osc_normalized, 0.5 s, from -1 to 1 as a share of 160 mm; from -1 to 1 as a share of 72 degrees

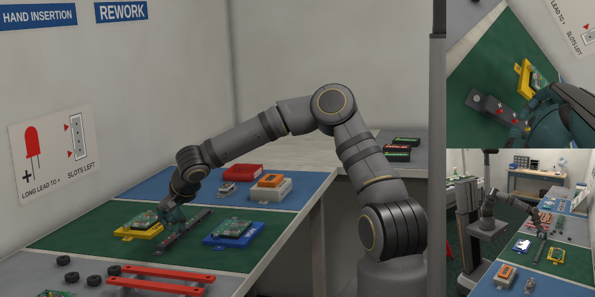R 572 -24 35, -4 -18 -98, 97 -23 1, 4, tips 15 27 91, 15 52 92, 6 36 62. Camera -210 995 527, 51 -83 -23, -86 -51 -7

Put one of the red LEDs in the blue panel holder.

[0.044, 0.056, -0.109, 0.003, 0.002, 0.113, 0.88, 0.000, 0.000, 0.000, 0.000, 0.000, 0.000, 0.000, 0.000, 0.000]
